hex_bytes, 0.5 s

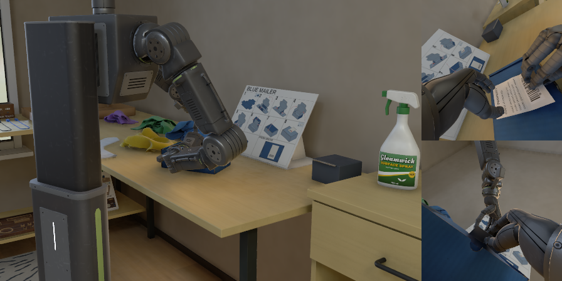R -54 388 1695, 30 47 83, 20 -88 43, 0, tips 13 34 104, 18 42 105, 4 43 105, -10 40 101, -23 40 92. L -24 375 1768, -1 100 0, -99 -1 14, 40, tips 13 -13 105, 17 -66 106, 3 -66 105, -11 -67 102, -23 -68 92. Base. Camera 478, 0 21 98, 100 0 0

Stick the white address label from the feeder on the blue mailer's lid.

8038007FC800800800FFF8008008008008008007FF80E8028008008008008008008227E98E4800800800823800800800800800800800800800800800800800800800800800800
